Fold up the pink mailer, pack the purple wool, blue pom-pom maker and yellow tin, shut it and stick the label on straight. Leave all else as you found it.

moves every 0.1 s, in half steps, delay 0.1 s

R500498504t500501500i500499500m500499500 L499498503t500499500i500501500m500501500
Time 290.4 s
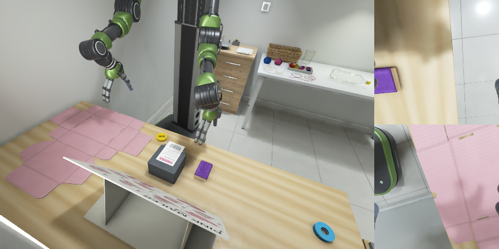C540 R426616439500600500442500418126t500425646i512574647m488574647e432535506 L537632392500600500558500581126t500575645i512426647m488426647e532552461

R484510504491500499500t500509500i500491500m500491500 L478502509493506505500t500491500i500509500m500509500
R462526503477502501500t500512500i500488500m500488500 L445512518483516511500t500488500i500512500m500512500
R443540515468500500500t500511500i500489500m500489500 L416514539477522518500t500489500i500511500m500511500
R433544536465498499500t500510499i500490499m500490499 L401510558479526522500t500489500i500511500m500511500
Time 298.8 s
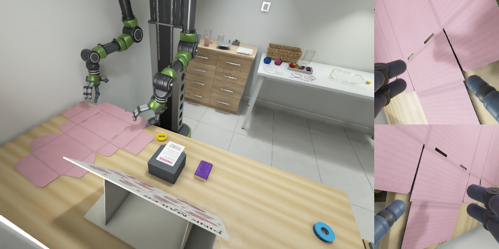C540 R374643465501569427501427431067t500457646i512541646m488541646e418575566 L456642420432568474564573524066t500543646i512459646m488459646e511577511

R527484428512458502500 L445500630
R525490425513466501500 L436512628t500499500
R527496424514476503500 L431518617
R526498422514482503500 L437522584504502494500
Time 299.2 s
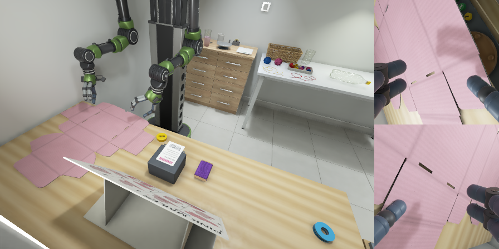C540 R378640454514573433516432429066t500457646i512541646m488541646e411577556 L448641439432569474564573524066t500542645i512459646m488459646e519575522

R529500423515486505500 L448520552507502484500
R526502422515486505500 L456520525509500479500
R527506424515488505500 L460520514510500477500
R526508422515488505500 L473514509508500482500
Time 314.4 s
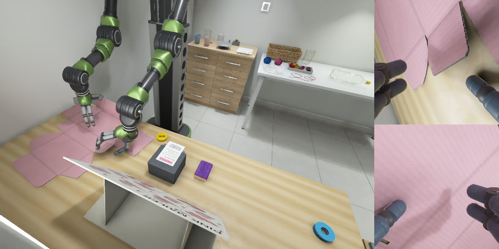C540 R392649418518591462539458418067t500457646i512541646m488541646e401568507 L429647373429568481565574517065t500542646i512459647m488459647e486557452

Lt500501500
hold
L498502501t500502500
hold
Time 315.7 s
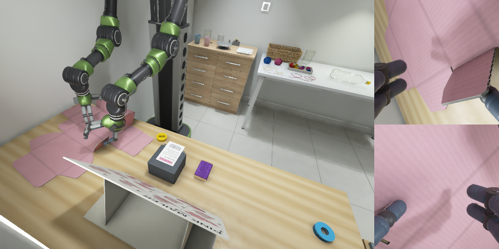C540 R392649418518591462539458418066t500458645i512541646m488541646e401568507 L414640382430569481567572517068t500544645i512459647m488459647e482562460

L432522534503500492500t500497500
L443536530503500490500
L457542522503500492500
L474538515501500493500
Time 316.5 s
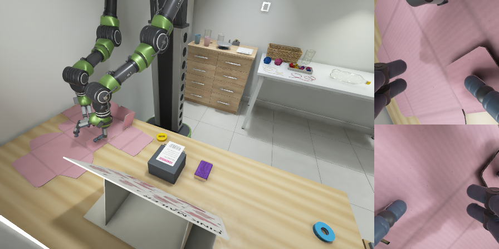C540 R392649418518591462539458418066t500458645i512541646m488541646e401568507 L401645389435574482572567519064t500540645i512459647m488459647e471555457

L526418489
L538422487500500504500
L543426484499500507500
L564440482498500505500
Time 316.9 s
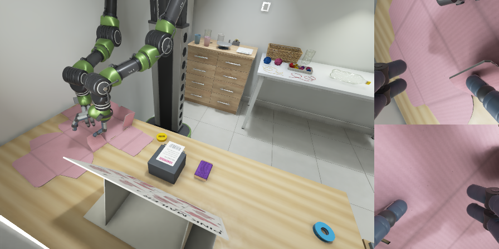C540 R391649418518591462539458418065t500458646i512541646m488541646e401568507 L404634388435574482571567519066t500542646i512459647m488459647e477560462

Rt500484500 L596462482498500501500
L628484484497500497500t500500499
L647498489
L654506497497500497500
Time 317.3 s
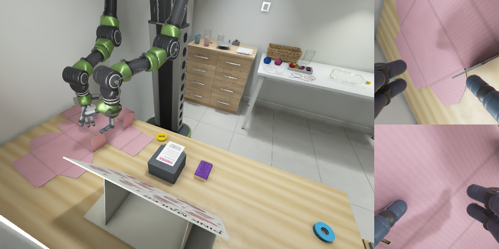C540 R392649418518591462539458418066t500458646i512541646m488541646e401568507 L417626385434573482570569518066t500542646i512459647m488459647e485565466

L656514505496500500500
L651530509496502502500
L643550512496502506500
L629576508499502509500
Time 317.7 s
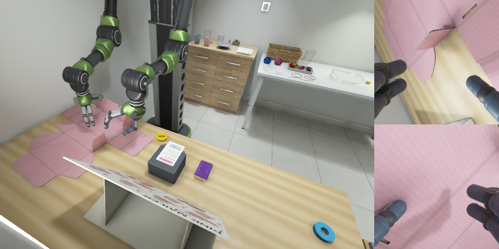C540 R392649418518591462539458418066t500458646i512541646m488541646e401568507 L441628385434573480571569516066t500542645i512459647m488459647e496571473

L612602504503500512500
L584598498504498509500
L549568499
hold
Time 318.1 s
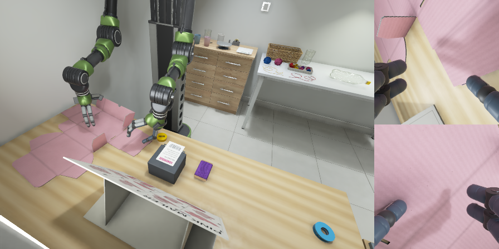C540 R392649418518591461539458418066t500458646i512541646m488541646e401568507 L460641386430569481567573516066t500542645i512459647m488459647e503573476

hold
L500502500
hold
L497502499
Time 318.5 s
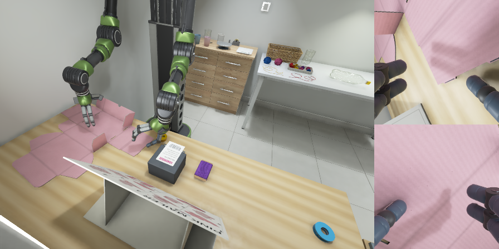C540 R392649418518591462539458418066t500458646i512541646m488541646e401568507 L463645386429568481566573517066t500542645i512459647m488459647e504573475

Rt500485500 L493510499500502500500
L487520499
L482518503
L481512506
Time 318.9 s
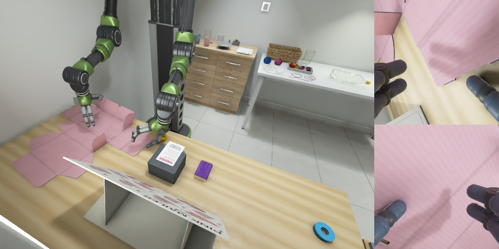C540 R392649418518591462539458418066t500458645i512541646m488541646e401568507 L462647386429568482566573516066t500542645i512459647m488459647e504572475

L480506508
L480504510
Lt500503501
L487504510
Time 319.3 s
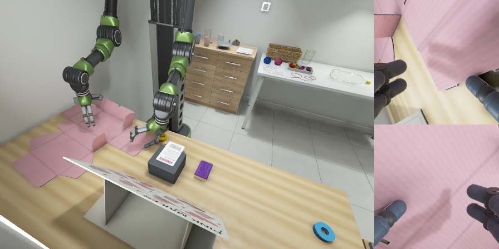C540 R392649418518591461540458418066t500458645i512541646m488541646e401568507 L460647386430568481567573516065t500542645i512459647m488459647e503572475

L489498509
Rt500486500 L489490509503500503500
L487480510
L485470511
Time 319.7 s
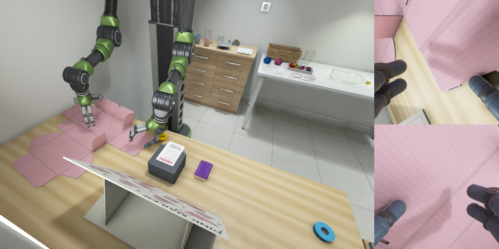C540 R392649418518591462540458418067t500457645i512541646m488541646e401568507 L460646386430569481567573515069t500546646i512459647m488459647e503573476

L482460514t500495500
L477454518
Rt500487501 L470452521t500492500
L460452525504500500500t500491500
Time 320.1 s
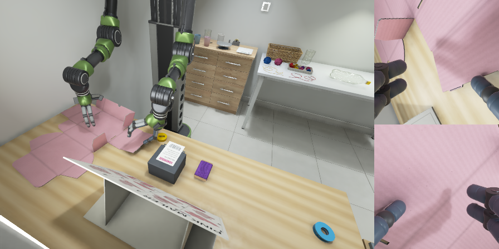C540 R392649418518591462540458418067t500457645i512541646m488541646e401568507 L458639387430569481567573515071t500547645i512459647m488459647e503573478

L450460527507500491500
L447470524508500484500t500492501
L475484508507500486500t500494501
L513500488
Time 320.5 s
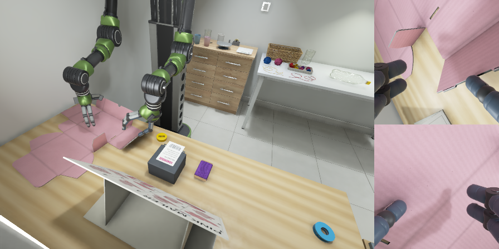C540 R392649418518591461540458419066t500458645i512541646m488541646e401568507 L453632391435574483572567517064t500540645i512459647m488459647e501574480

Rt500486501 L547510472t500497500
L561516464502498504500
L552546470t500499500
L533576480t500502500
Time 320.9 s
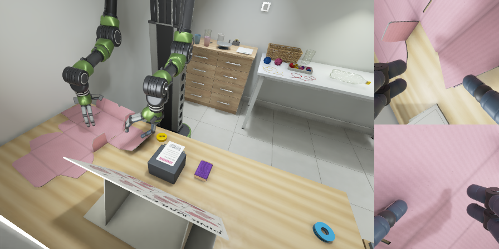C540 R391649418518591462539458418065t500458645i512541646m488541646e401568507 L459634387436575484573566518061t500538646i512459647m488459647e501573477

L510586492t500504500
L490572502498500501500
L461542516497500503500
L437514530497502508500
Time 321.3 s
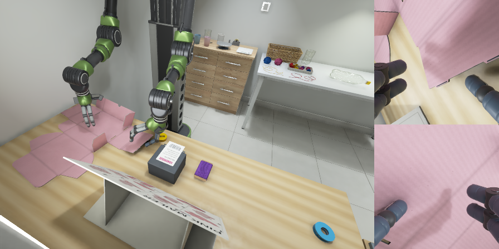C540 R391649418518591462539458418065t500458645i512541646m488541646e401568507 L461646385435574484572567518065t500541646i512459647m488459647e502572473

Rt500485501 L436474533499510507500t500501500
L448438530500520504500
L454410530501528502500
L447400535500532500500
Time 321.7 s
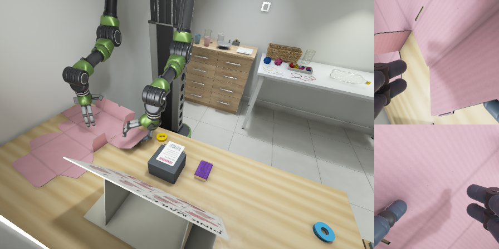C540 R392649418518591462539458418066t500458645i512541646m488541646e401568507 L452642390432572487571569513066t500542646i512459647m488459647e501573476

L433402543500532500500
Rt500485501 L421412550501532497500
L411426556501532497500
L406440560501530497500t500499499
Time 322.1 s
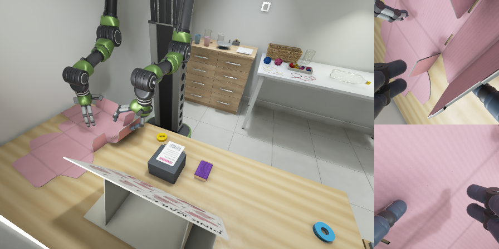C540 R392649418518591462539458418066t500458646i512541646m488541646e401568507 L442626397431573498573569501067t500543646i512459647m488459647e499573478

L404456561502522499500
L409470557
L432482541t500499500
hold
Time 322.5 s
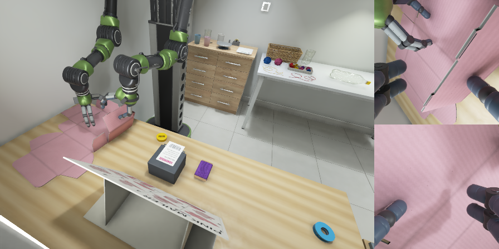C540 R392649418518591462539458418066t500458646i512541646m488541646e401568507 L427619407432573506573568493066t500542645i512459647m488459647e494573479

hold
hold
hold
L475504512500500500500
L458502524t500498501
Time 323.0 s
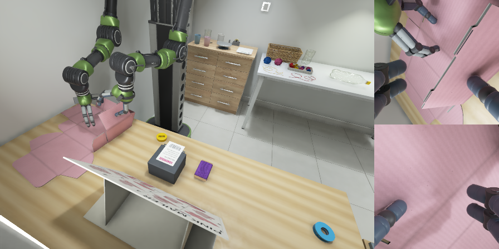C540 R392649418518591462539458418066t500458646i512541646m488541646e401568507 L424618409432573507573568493066t500543645i512459647m488459647e493573479

L471488518500500504500
R502526506 L502468504501500508500
R502516506 L534452488500500511500
R504502505 L547442483501500513500
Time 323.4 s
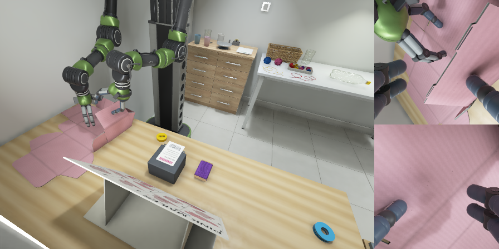C540 R391649418518591462539458418066t500458646i512541646m488541646e401568507 L421617411431572507572569492065t500541646i512459647m488459647e493573480

R504486505 L548430480502500514500
R503472514492502497500 L539424480503496518500
R503454544485514495500t500490499 L505450470509470522500t500500499
R506434578476526495500t500499499 L469486461516440528500t500501500
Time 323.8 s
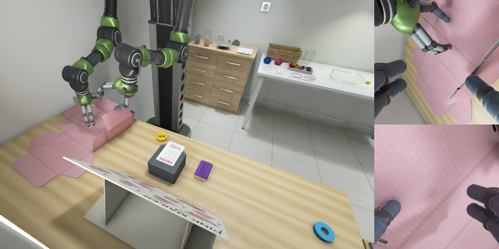C540 R392647418519590461539456419076t500448647i512541646m488541646e401569509 L428607407426567507566574494065t500541646i512459647m488459647e496574480

R508416609474530494500t500510499 L444516458524416531500t500501500
R510402624474526494500t500512499 L436528459527406534500t500501500
R508394631477518492500t500510499 L443532467531404535500
R508394631480512493500 L452532472537404537500
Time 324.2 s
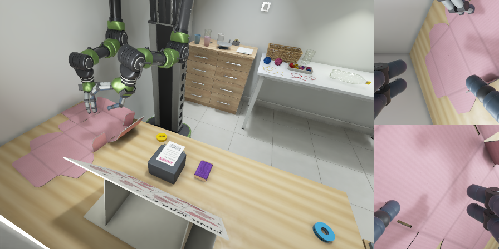C540 R393635431515584448527446420071t500452646i512541646m488541646e404576532 L421606401418555484551583523065t500542646i512459647m488459647e497574482

R508394631482508492500 L463532483541404537500
R509402633480506493500 L471532492547406537500
R501430629480508493500 L481534501552408537500
R491472620478510494500 L487534510555412538500
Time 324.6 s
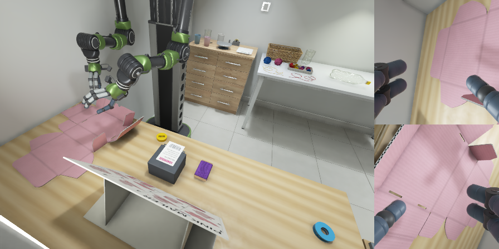C540 R394619451514577438520437425067t500457645i512541646m488541646e409577556 L414610396425546453513580558066t500542646i512459647m488459647e498575486

R478536583482510494500 L492540518556416537500
R467592542488510496500 L496542523560418536500
R464634506494510496500 L500546530565420536500
R465646493 L501548534567422537500
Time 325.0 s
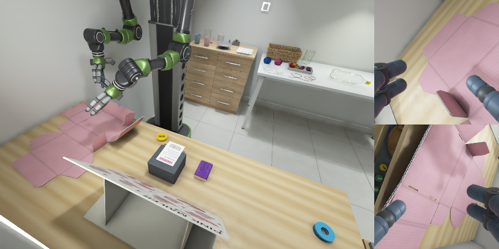C540 R392620466514570430514429431067t500457645i512541646m488541646e416574573 L413616398442550435466557575066t500542646i512459647m488459647e499576491

R474610494500506500500 L500550541570426538500
L500552548572428538500
L499550550573430537500
R499504503 L496552554575432536500
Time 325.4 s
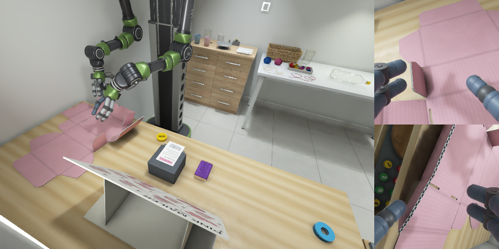C540 R387639465512570429511428431067t500457645i512541646m488541646e417574570 L413624403458565436428519566066t500542646i512459647m488459647e501577495

L493550551578432537500
L489548548578434537500
L485546543580434536500
L485544537578436537500
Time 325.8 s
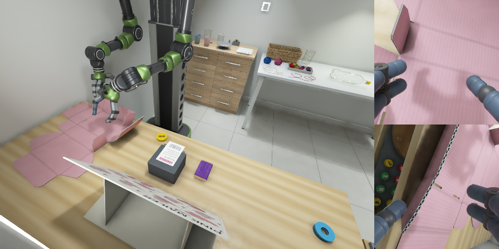C540 R386640465511570429511428431067t500457645i512541646m488541646e417574570 L412633411465581453408480534066t500542646i512459647m488459647e502577497

L482542525578436537500
L482542514575438534500
L487548505554454526500
L493552503
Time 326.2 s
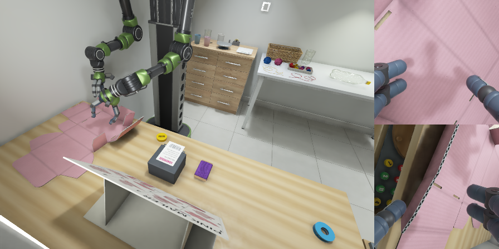C540 R386640465511570429511428431067t500457645i512541646m488541646e417574570 L409640416460589478411457487066t500542646i512459647m488459647e500577495

L498548501511490506500
L501540502
L501536502
L501536502
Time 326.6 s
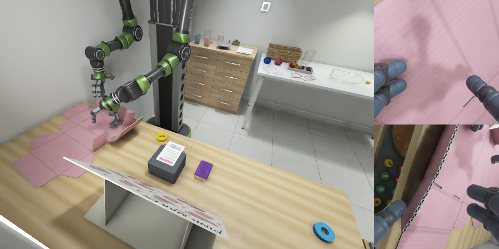C540 R386640465511570429511428431067t500457645i512541646m488541646e417574570 L408648416457589485416454471066t500542646i512459647m488459647e498576492

L501530502
hold
Li500495502m500495502
Li500492502m500492502
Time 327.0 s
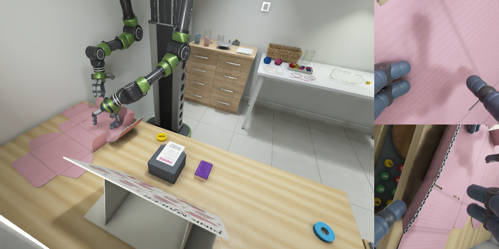C540 R387639465511570429511428431067t500457645i512541646m488541646e417574570 L409650417458589485416455471060t500542646i512465645m488464645e497576491

R498502496 Li500490503m500491503
Li500489503m500490503
Li500488503m500489503
R498502496 Li500487503m500488503
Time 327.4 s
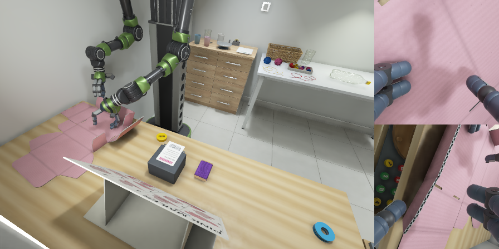C540 R387639465511570429511428431067t500457645i512541646m488541646e417574570 L409650416458590485415456470060t500542646i512464645m488464645e497576491

R497504493 Li500486503m500487503
Li500486503m500486503
Li500485502m500486503
R498502494 Li500485502m500485502
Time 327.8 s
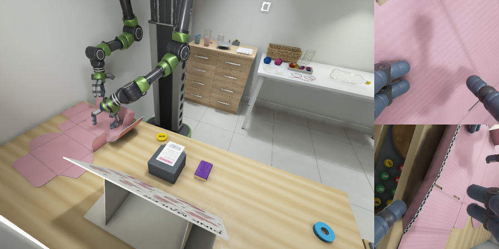C540 R387640465511570429511428431067t500457645i512541646m488541646e416575570 L408650416459590485415456470062t500542646i512463646m488463646e497576491

Li500484502m500485502
Li500484502m500484502
Li500483502
R497508493 Li500483501m500483502
R487528484 Li500482501
R477544470500498500500 Lm500483501
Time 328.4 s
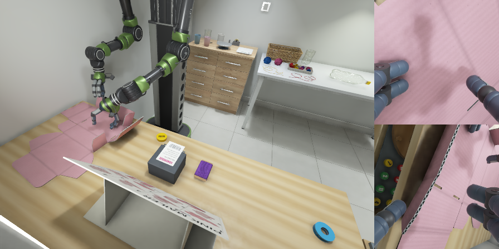C540 R386640465511570429511428431067t500457645i512541646m488541646e416575569 L408649416459590485415456470063t500542646i512462646m488461646e497576491

R462534451502498499500 Li500482501m500483501
R456508434504498500500t500501500i500499500m500499500 Li500481501m500482501
R463486425509496501500t500505500i500496500m500496500
R476478421512492502500t500512499i500491499m500491499 Li500481501m500482501
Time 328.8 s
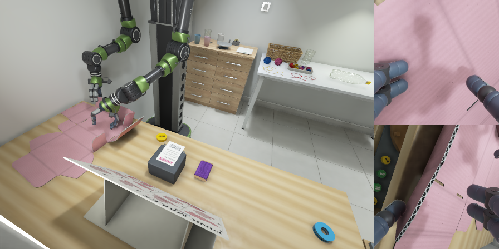C540 R382645459512570429512428431067t500457645i512541646m488541646e413576562 L408649416458590485415456470064t500542646i512461647m488461646e497576491

R499478418517484504500t500521497i500484498m500484498 Li500481500m500482501
R518480421519480505500t500520496i500486498m500486498 Li500480500m500481501
R532484435519478505500
R539490452519478505500t500490503i500506502m500506502
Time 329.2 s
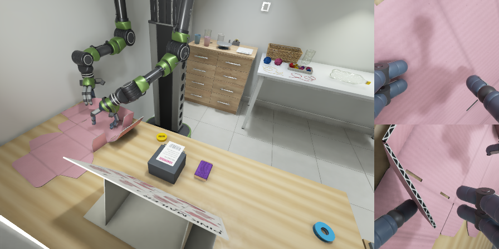C540 R380641447515575436517434427036t500474643i512527645m488527645e407578549 L408649416459590485415456470065t500542646i512460647m488460646e497576491

R541494464518478506500t500484504i500509502m500509502 Li500480500
R542498470518476506500t500486504i500505502m500505502
R543502478516474507500t500493502 Lm500481501
R543506483516474507500t500498501i500499500m500499500
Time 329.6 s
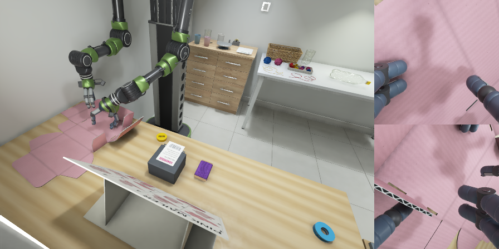C540 R386640441520582446529442424051t500464646i512532647m488532647e404577540 L408649416459590485415456470065t500542646i512460647m488459646e497576491

R545508488516472508500t500500501
R548510491518472508500t500504500i500497500m500497500 Li500480500
R556518499519466509500t500506499 Li500479500
R561522507520464511500t500507498i500496500m500496500
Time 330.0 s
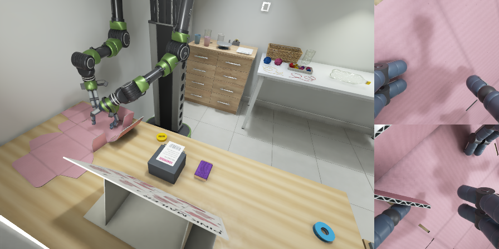C540 R393641439523587456542450424051t500462647i512531647m488531647e404576534 L407649416459590485415456470065t500542646i512460647m488459647e497576491

R556528516518466512500t500507499
R546526518515474509500t500502499i500499500m500499500
R529520512509484505500t500507499i500495499m500495499
R512508504503494501500t500509498i500493499m500493499 Lm500481500
